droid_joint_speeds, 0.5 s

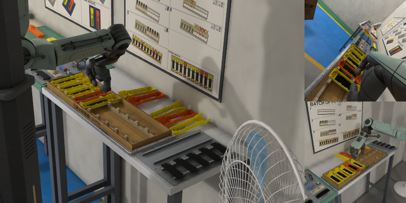R joints 34 -10 102 37 -88 -94, 406 -70 76, 9 -5 -99, 53 85 0, 16, tips 23 32 129, 23 81 131, 8 52 90, -13 49 80. Torso joints 829. Base. Camera -1048 -806 870, 83 31 -46, 36 -93 2

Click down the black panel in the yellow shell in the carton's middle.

[0.00, 0.00, 0.00, 0.00, 0.00, 0.00, 0.69, 0.085, 0.174, -0.083, 0.022, 0.170, -0.032, -0.003, 0.260, 0.060, -0.018, 0.236, 0.086, 0.000, 0.000, 0.000, 0.000]
